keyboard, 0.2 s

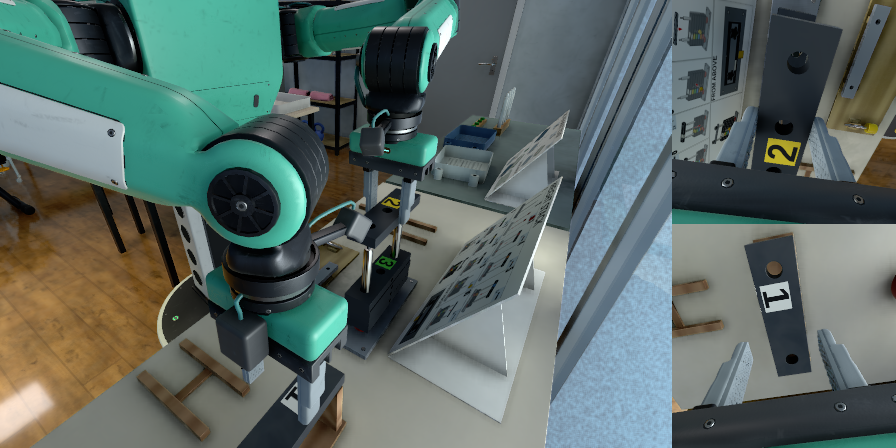R -51 294 183, -4 100 -6, 83 0 -56, 59. L 82 247 443, 4 100 6, -83 0 55, 45. Base. Camera 462, 0 53 85, 100 -1 0

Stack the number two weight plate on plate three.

L> f17 x13
